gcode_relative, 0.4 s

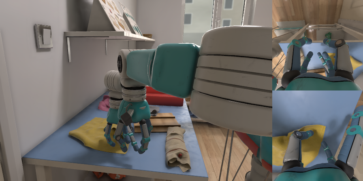R 540 58 36, -1 4 -100, 69 72 2, 34, tips 0 -23 123, 96 0 108, 0 24 123, -94 0 110. L 468 197 110, 0 0 -100, 74 67 0, 44, tips 0 29 123, 29 0 123, 0 -29 123, -29 0 123. Base. Camera 405 646 371, 12 -96 -24, -99 -13 0

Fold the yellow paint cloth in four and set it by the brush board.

T1 G91 G1 X-2.0 Y-1.9 Z0.1 A-0.6 B-0.7 C14.7 S33.1
T2 G91 G1 X0.0 Y0.0 Z0.0 A0.0 B0.0 C0.0 S44.3
